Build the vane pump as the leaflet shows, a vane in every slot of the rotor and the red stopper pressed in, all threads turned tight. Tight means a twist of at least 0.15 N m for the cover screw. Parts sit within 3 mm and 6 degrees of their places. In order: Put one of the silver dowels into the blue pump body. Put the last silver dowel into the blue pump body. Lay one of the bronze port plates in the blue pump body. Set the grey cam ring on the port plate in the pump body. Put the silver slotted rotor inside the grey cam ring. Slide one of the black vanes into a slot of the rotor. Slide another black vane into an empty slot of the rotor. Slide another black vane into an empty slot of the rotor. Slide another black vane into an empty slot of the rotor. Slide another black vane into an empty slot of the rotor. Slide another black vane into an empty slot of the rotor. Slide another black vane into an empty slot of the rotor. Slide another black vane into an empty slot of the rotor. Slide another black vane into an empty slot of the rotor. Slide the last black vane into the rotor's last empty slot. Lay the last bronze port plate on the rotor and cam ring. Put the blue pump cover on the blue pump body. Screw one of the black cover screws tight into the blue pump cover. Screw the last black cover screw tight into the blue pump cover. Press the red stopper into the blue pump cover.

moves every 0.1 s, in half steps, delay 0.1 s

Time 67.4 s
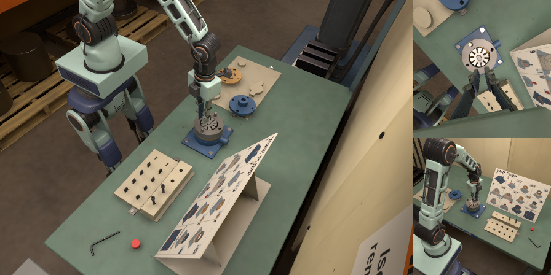C552 R506697427500600500567500426016e449566457

R432512427501484502500
R431522425500484500500
R431528425500484500500
R430532426498484501500
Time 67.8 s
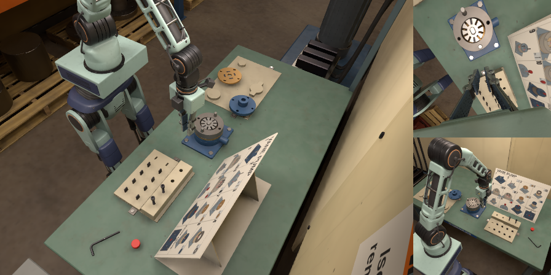C552 R494700414500600501574501433016e445566451

R432534427498484501500
R436538432498484501500
R445542439498486501500
R457546454499490503500
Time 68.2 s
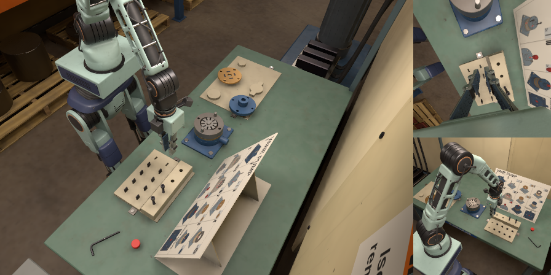C552 R477708397500600501583501444016e441571438

R472544472
R489534487500498500500
R497522497
R500510500
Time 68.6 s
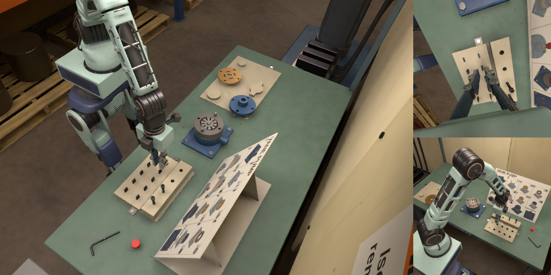C552 R472717392500600502585501447016e442575432

hold
R500500500
hold
hold
hold
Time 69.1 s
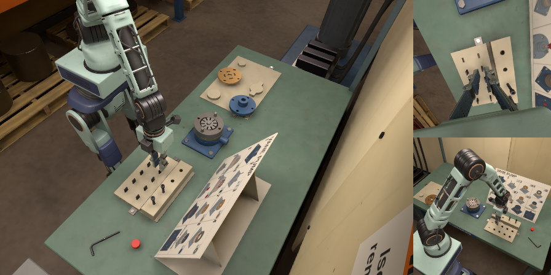C552 R472718391500600501585501447016e442576432

R500510500
R500522500
R499528498
R499526498
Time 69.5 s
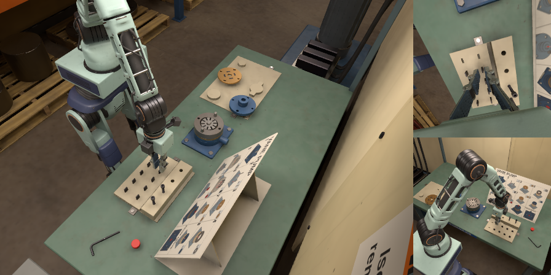C552 R472721391499600501585501447016e444578429

R500516500
R500506500
R500500500
R500500500498500501484
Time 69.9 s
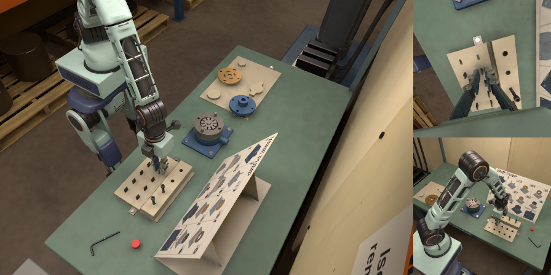C552 R472724391500600501585501447016e444579428

hold
hold
hold
hold
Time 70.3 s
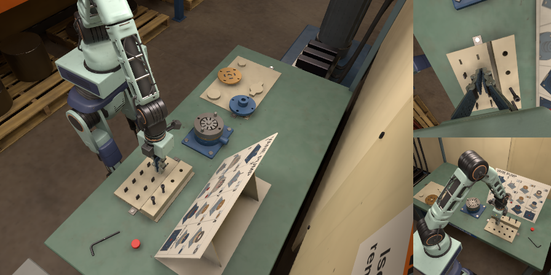C552 R472724391499600501585501447003e445579428

hold
hold
hold
R500488500
R501472504
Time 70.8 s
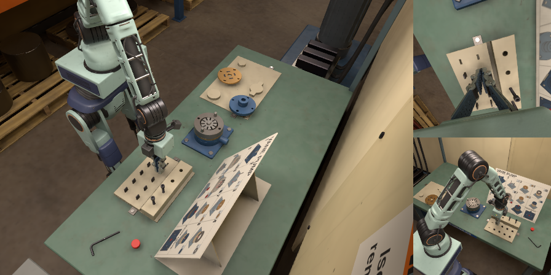C552 R472723391499600501585501447003e445579429

R512454515502498499500
R526444529502494499500
R543442546500490500500
R555448561500488500500
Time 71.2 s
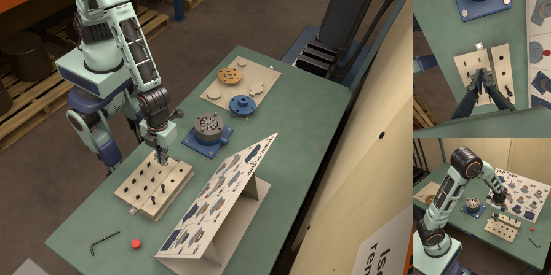C552 R478711397500600501587500451003e442572438

R560454569501488502500
R563460570503488501500
R563464570502488499500e513484546
R565466572502488499500
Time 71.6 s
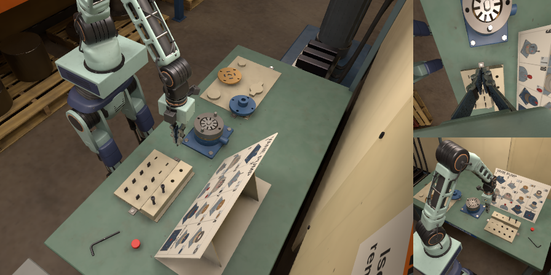C552 R491702412499600501591501459003e445567449

R566466574500486500500
R565466572500486500500
R563470572502488499500
R565476572502488499500
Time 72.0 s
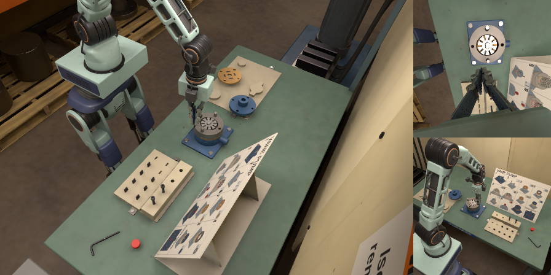C552 R503696426499600500594501467003e447566455

R559490567502488499500
R551506556502490499500
R533524537499492498500
R518536521
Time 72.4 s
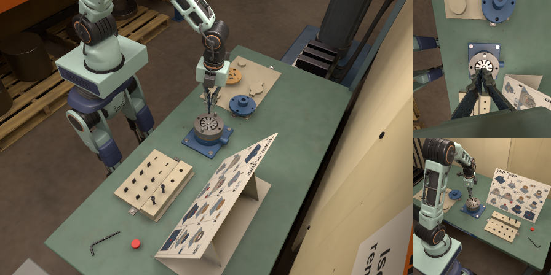C552 R516696440499600500597501475003e453567458

R508532510
R503522501502500499500
R499510498
hold
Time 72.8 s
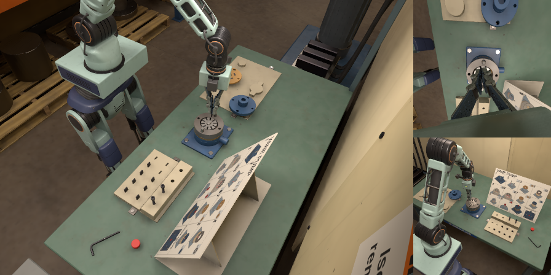C552 R517701441499600501597501476003e456569457

hold
R500500500
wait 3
R496506501
R494512500
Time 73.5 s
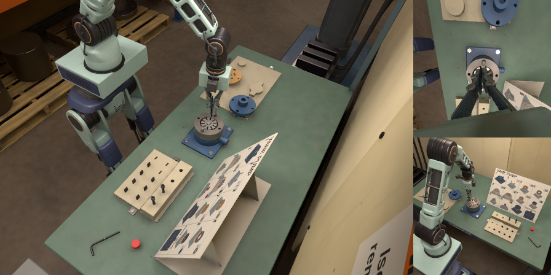C552 R517701441499600501597501476003e457569457

R496516500
R498518501
R498516501
R500512500
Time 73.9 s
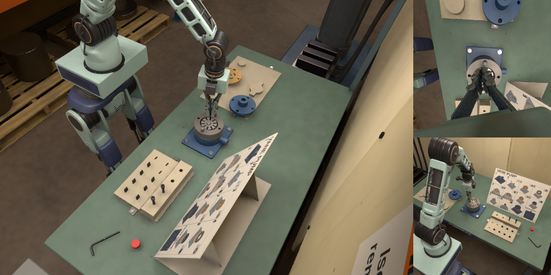C552 R516705441499600501597501476003e458570456

hold
hold
hold
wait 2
R500508500
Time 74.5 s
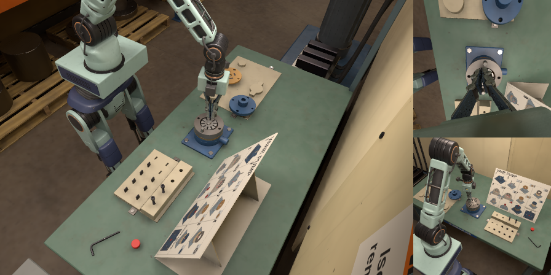C552 R516706441499600501597501476003e459571455

R500514500
R500516500
R501512502
hold
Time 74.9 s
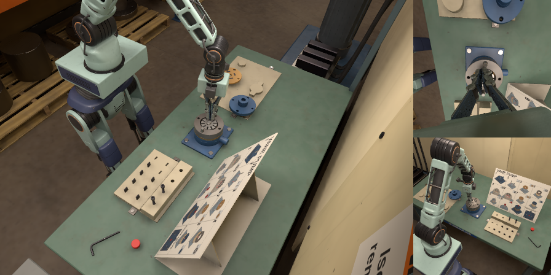C552 R516708441499600501597501476003e460572455

hold
hold
R500500500500500500510
R500500500500500500507
hold
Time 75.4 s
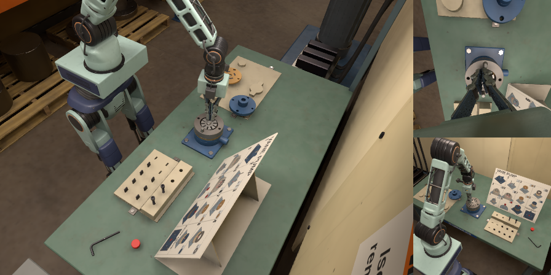C552 R516709441499600500597501476009e460572455

hold
hold
hold
R500488500
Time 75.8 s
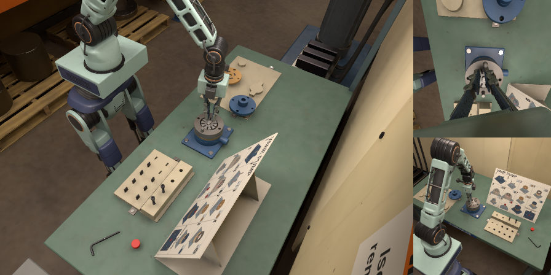C552 R516709441499600501597501476013e460572455

R500474500500500500503
R494464496
R484462487500502500500
R460470468500506500500
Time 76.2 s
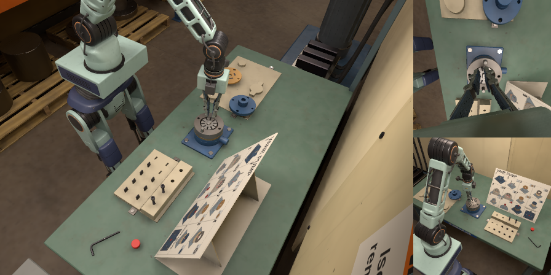C552 R515703440499600500597501476013e457570456

R439484452500510500503
R426498440500512500500
R422506435501514502500
R420512434501514502500
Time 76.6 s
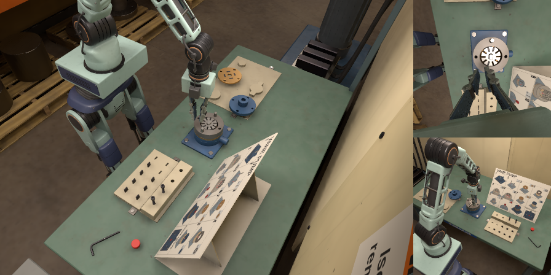C552 R502700430500600500595500468016e448566455

R418516435500514500500
R418518435500514500500
R420518436498512501500
R420520436499512503500
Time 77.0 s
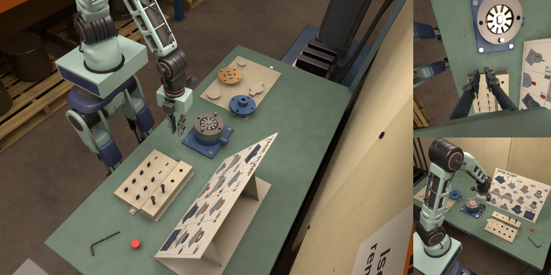C552 R482704414500600501591500458016e440565449

R420522436499514503500
R426528438500514500500
R434532448500512500500
R452538463498508501500
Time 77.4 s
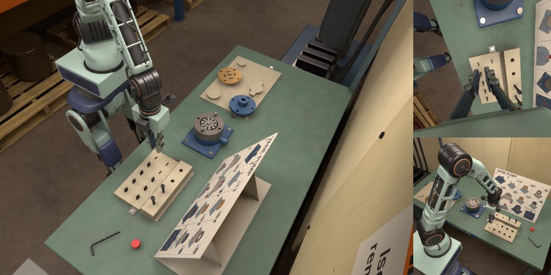C552 R467709402500600502586501450016e437567443

R470540477
R485534489498502501500
R496522495
R501510502
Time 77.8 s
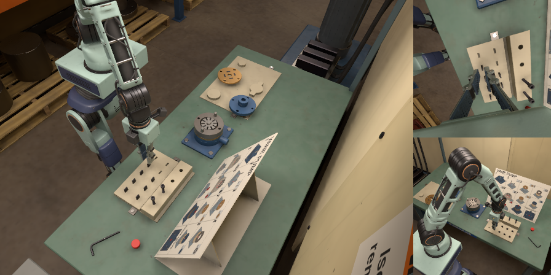C552 R461717398500600501585501447016e436571436

R503502501
hold
hold
hold
R501508502
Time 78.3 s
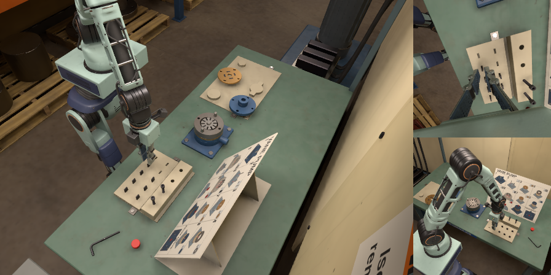C552 R462718398500600501585500447016e437572435

R501518502
R501528502
R502528499
R500516500
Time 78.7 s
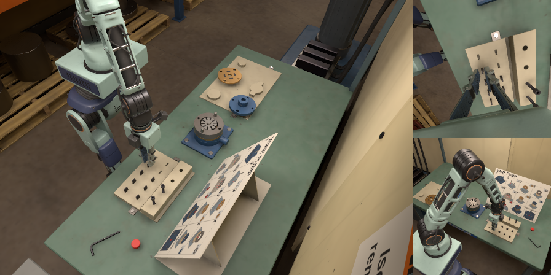C552 R462723398500600501585501447016e439575432

R500504500
hold
R500500500500500500484
hold
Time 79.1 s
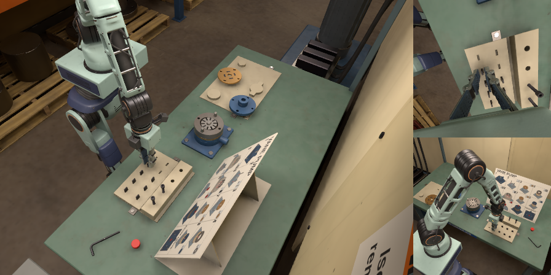C552 R462723398500600501585501447015e439575431

hold
hold
hold
hold
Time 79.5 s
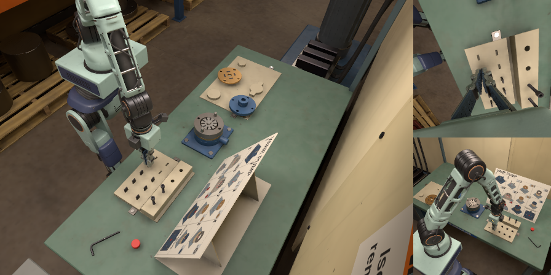C552 R462723398500600501585501447003e439575431

hold
hold
R500486500
R503472501
R519456510500496500500
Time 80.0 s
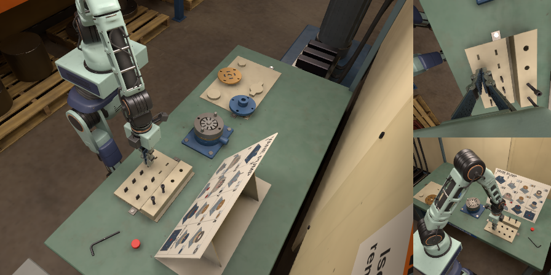C552 R462721398500600501585500447003e439574432

R538446522500494500500
R559444538501490502500
R573448547501488502500
R583454550502486499500
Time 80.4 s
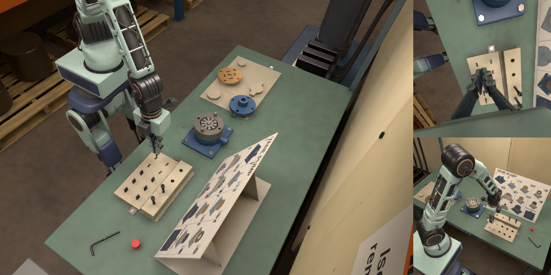C552 R474709406499600500588501453003e439567444

R585458551502484499500e521490539
R585462551502484499500
R586464553500486500500
R586466553500486500500
